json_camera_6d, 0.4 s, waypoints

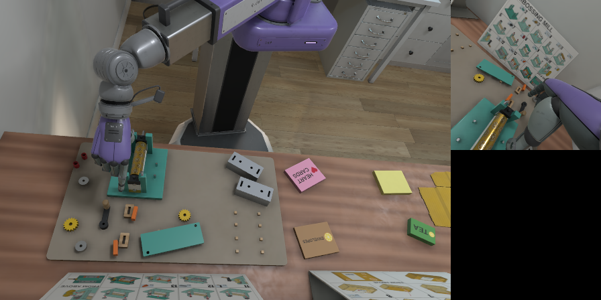R -234 39 704, -19 53 83, 3 85 -53, 59, tips 15 -5 122, 15 101 119, 6 37 87, -8 31 79, -18 32 70. Base. Camera 766, 18 -57 -81
{"arm": {"position": [-0.234, 0.039, 0.704], "rotation": [0.981, 0.075, 0.181, 0.033, 0.846, -0.532], "gripper": 0.059, "thumb": [0.015, -0.005, 0.122], "index": [0.015, 0.101, 0.119], "middle": [0.006, 0.037, 0.087], "ring": [-0.008, 0.031, 0.079], "little": [-0.018, 0.032, 0.070]}, "base": [0.000, 0.000, 0.000]}

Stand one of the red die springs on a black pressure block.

{"arm": {"position": [-0.259, 0.036, 0.716], "rotation": [0.980, 0.049, 0.194, 0.064, 0.842, -0.536], "gripper": 0.036, "thumb": [0.015, 0.012, 0.122], "index": [0.015, 0.086, 0.123], "middle": [0.007, 0.037, 0.087], "ring": [-0.008, 0.031, 0.078], "little": [-0.018, 0.032, 0.071]}, "base": [0.000, 0.000, 0.000]}
